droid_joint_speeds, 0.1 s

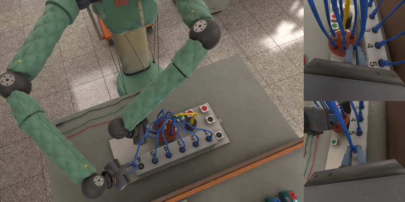R joints 90 43 -103 69 -40 74 -91, 924 -265 1035, -19 67 -72, 96 27 -1, 16. L joints 98 -4 -116 75 -97 106 151, 819 -122 1011, 18 69 -70, 97 -26 0, 11. Torso joints 753. Base. Camera 1082 -182 1952, -42 10 -90, 35 93 -6

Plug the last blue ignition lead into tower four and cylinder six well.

[-0.06, -0.10, -0.01, -0.06, 0.00, -0.07, -0.01, 1.00, -0.03, 0.13, -0.03, 0.08, -0.08, -0.05, -0.02, 1.00, 0.013, 0.000, 0.000, 0.00]
